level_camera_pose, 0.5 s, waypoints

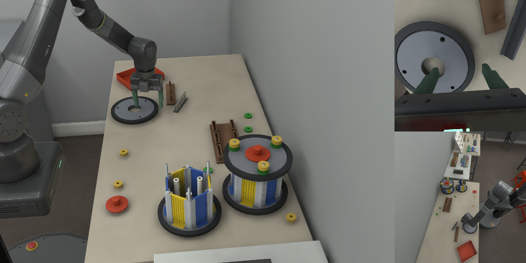R -201 861 1362, 0 100 0, 99 0 -14, 84. Base. Camera 903, -1 59 81, 100 2 0
R450715591500600500599500486084 B500500500

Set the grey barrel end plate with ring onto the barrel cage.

R450722591500600500599500486044
